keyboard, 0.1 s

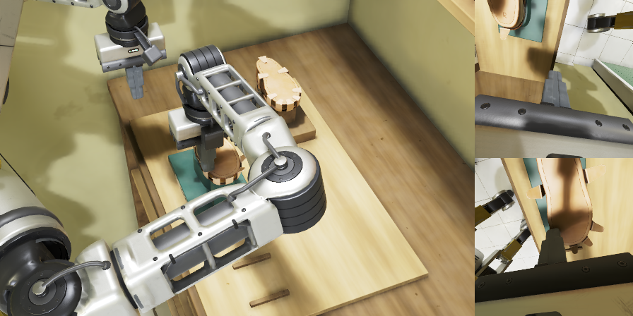R -55 859 796, 0 100 0, 93 0 36, 0. L -184 806 925, 0 100 -1, -94 -1 -35, 0. Base. Camera 1004, 0 73 68, 100 0 0

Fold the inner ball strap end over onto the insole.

R> a4 r4 s12
